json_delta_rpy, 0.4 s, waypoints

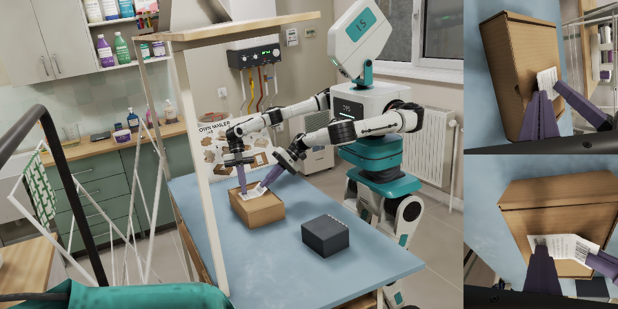R 645 -29 92, 16 56 -81, -96 27 0, 0. L 557 -21 97, 82 -1 -57, 57 0 82, 0. Base. Camera 1043 1247 773, -26 -90 -36, -93 33 -15

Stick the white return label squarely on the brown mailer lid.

{"right": {"position": {"x": -9.8, "y": -0.4, "z": 6.1}, "rotation": {"roll": -0.5, "pitch": 0.3, "yaw": 0.0}}, "left": {"position": {"x": 0.2, "y": -0.2, "z": -0.2}, "grip": 0.11}}
